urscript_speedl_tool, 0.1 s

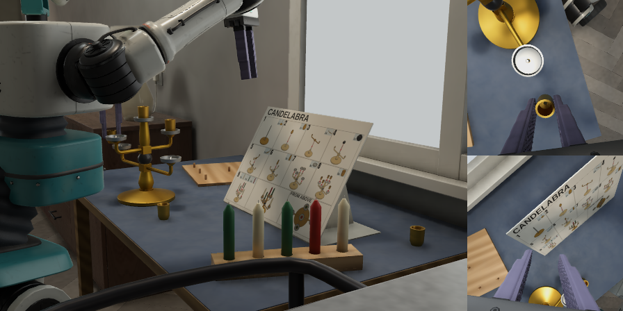R 39 62 1373, 12 99 -4, -33 0 -94, 44. L -361 244 1572, 0 100 0, -95 0 -32, 29. Base. Camera 401, 0 19 98, 100 0 0

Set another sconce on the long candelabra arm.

speedl(in_tool([0.230, 0.081, 0.039, 0.06, 0.15, -0.52]), a=5) # right
rq_move(167) # right
speedl(in_tool([0.112, -0.013, -0.059, 0.03, -0.01, -1.33]), a=5) # left
rq_move(255) # left
set_base([0.000, 0.000, 0.00])
